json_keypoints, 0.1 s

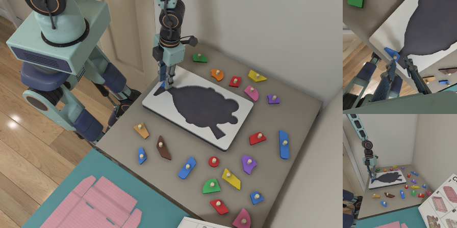R 344 43 816, -7 -8 -99, 77 -64 0, 30. Base. Camera 563 -558 1634, -16 49 -86, 95 31 0
{"arm": {"points": [352.3, 52.6, 935.7, 325.3, 58.7, 816.3, 363.4, 27.1, 816.4]}, "base": [0.0, 0.0, 0.000]}

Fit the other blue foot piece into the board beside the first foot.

{"arm": {"points": [354.8, 4.1, 936.3, 330.0, 15.2, 816.8, 362.6, -22.0, 816.9]}, "base": [-0.1, 0.1, 0.000]}
